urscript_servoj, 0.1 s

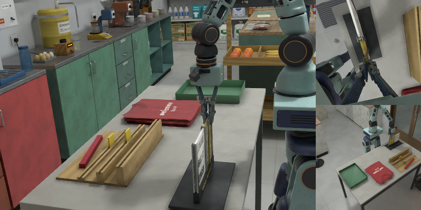R joints 11 12 43 137 -15 36 135, 306 149 1023, 0 -1 -100, 100 -4 0, 5. Torso joints 447. Base. Camera 90 1330 1498, 29 -90 -33, -96 -29 -7
servoj([0.1931, 0.2044, 0.7430, 2.3874, -0.2542, 0.6244, 2.3547])
rq_move(246)
set_torso([0.447])
set_base([0.000, 0.000, 0.0000])

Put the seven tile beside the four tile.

servoj([0.1968, 0.2089, 0.7424, 2.3826, -0.2455, 0.6307, 2.3510])
rq_move(206)
